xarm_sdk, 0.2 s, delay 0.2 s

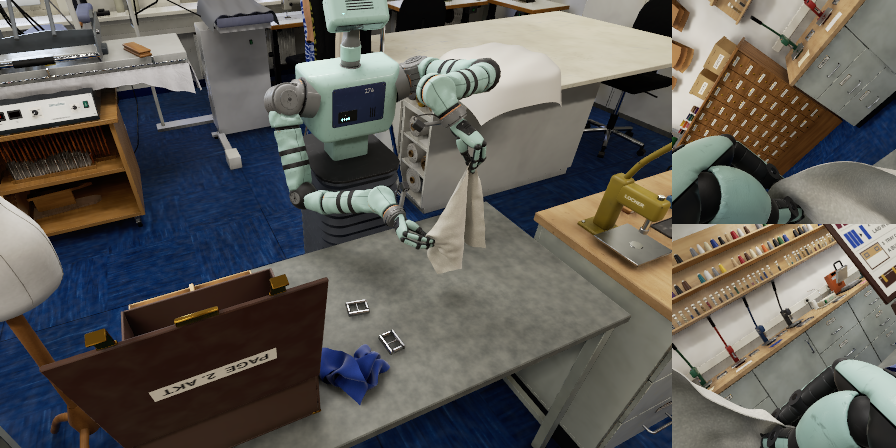R 606 -34 221, 74 65 -19, 66 -75 2, 0, tips 13 36 105, 18 41 105, 3 38 106. L 590 68 409, 10 20 -98, -94 -32 -16, 0, tips 13 -41 104, 19 -44 106, 4 -33 101. Base. Camera 1308 -578 935, -74 30 -61, 38 92 -2
right.set_servo_cartesian([605.8, -34.2, 220.7, 175.2, -79.1, 46.2])
right.set_gripper_position(0)
right.move_thumb(12.7, 36.2, 104.6)
right.move_index(18.0, 41.2, 105.2)
right.move_middle(3.3, 38.4, 105.6)
left.set_servo_cartesian([590.4, 67.8, 409.2, -170.9, 8.8, -69.9])
left.set_gripper_position(0)
left.move_thumb(13.2, -41.1, 103.5)
left.move_index(19.2, -43.9, 106.0)
left.move_middle(4.0, -33.0, 101.4)
base.move(0.0, 0.0, 0.0)

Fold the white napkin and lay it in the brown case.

right.set_servo_cartesian([586.4, -40.2, 228.7, 178.0, -69.9, 56.3])
right.move_thumb(18.5, 72.8, 81.5)
right.move_index(14.0, 15.1, 89.2)
right.move_middle(5.1, 24.7, 96.6)
left.set_servo_cartesian([586.3, 94.6, 394.6, -171.8, 6.3, -74.7])
left.move_thumb(18.4, -74.1, 81.1)
left.move_index(14.6, -15.3, 89.5)
left.move_middle(4.9, -27.1, 97.5)
base.move(0.0, 0.1, 0.0)
